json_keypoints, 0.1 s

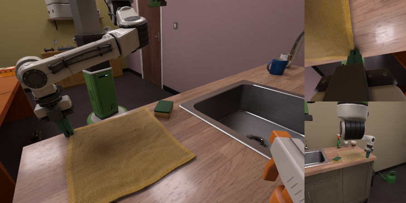R 575 -474 926, 4 11 -99, -35 -93 -12, 5. Camera 1087 -566 1251, -62 63 -46, 73 69 -5
{"arm": {"points": [570.0, -486.8, 1044.7, 579.1, -462.0, 927.0, 570.5, -485.0, 924.1]}}

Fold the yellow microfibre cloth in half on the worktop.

{"arm": {"points": [570.5, -484.2, 1040.4, 579.8, -458.5, 922.8, 570.7, -482.9, 919.7]}}
